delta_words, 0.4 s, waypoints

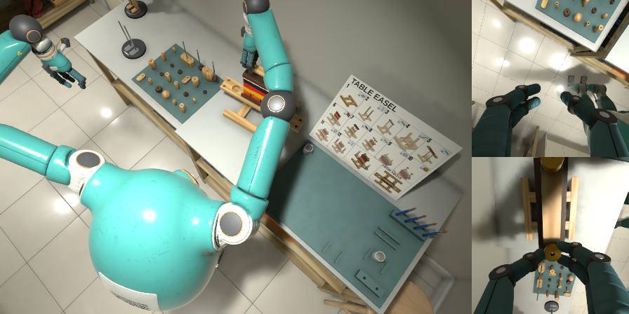R 44 818 675, -1 100 -1, -52 -1 -85, 15, tips 0 -15 144, 12 17 146, -12 17 146. L -562 800 579, 0 100 0, 95 0 -33, 30, tips 0 25 146, 12 -23 147, -12 -23 147. Base. Camera 1102, -2 93 36, 100 2 0

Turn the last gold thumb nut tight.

R right 1 up 1 cw 33 close 15t500523488i500482493m500481492 L right 0 close 1t500501500i500500500m500500500
